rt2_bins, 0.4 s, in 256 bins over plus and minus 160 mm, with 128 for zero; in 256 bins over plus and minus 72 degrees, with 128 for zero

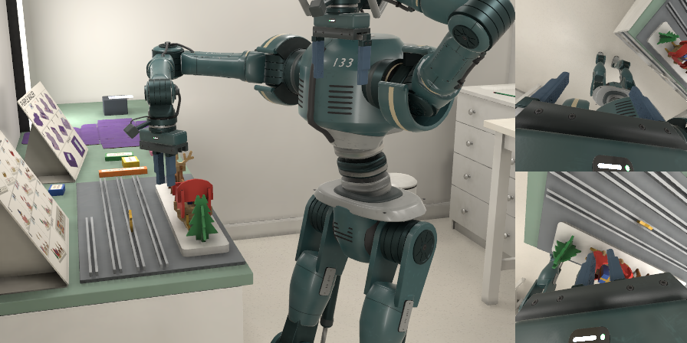R 409 -230 160, -1 1 -100, 28 -96 -1, 22. L 237 165 431, 0 0 -100, 0 -100 0, 110. Base. Camera 1205 1122 620, -60 -75 -27, -78 62 -1

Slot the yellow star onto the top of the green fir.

0 152 60 93 128 127 193 203 128 128 128 128 128 128 0 128 128 128
